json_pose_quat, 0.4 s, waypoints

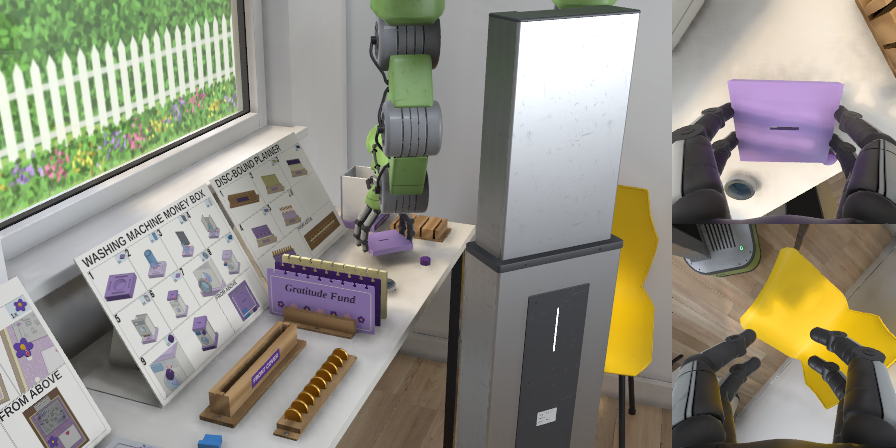R 354 -433 200, 0 0 -100, 99 -14 -1, 58, tips 18 -37 147, 18 36 147, -18 36 147, -18 -36 147. L 381 93 48, 2 0 -100, 1 -100 0, 102, tips 18 60 147, 18 -59 147, -18 -59 147, -18 60 147. Base. Camera -1208 865 812, 86 -35 -38, -38 -92 -1
{"right": {"position": [0.354, -0.433, 0.200], "rotation": [0.003, -0.753, -0.658, 0.001], "gripper": 0.058, "thumb": [0.018, -0.037, 0.147], "index": [0.018, 0.036, 0.147], "middle": [-0.018, 0.036, 0.147], "ring": [-0.018, -0.036, 0.147]}, "left": {"position": [0.381, 0.093, 0.048], "rotation": [0.001, -1.000, -0.007, -0.012], "gripper": 0.102, "thumb": [0.018, 0.060, 0.147], "index": [0.018, -0.059, 0.147], "middle": [-0.018, -0.059, 0.147], "ring": [-0.018, 0.060, 0.147]}, "base": [0.000, 0.000, 0.000]}

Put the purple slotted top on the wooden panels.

{"right": {"gripper": 0.072, "thumb": [0.018, -0.044, 0.147], "index": [0.018, 0.043, 0.146], "middle": [-0.018, 0.044, 0.147], "ring": [-0.018, -0.044, 0.147]}, "left": {"position": [0.493, 0.062, 0.165], "rotation": [0.001, -0.980, -0.198, -0.034], "gripper": 0.088, "thumb": [0.018, 0.019, 0.144], "index": [0.018, 0.001, 0.136], "middle": [-0.018, 0.001, 0.136], "ring": [-0.018, 0.000, 0.137]}, "base": [0.000, 0.000, -0.001]}
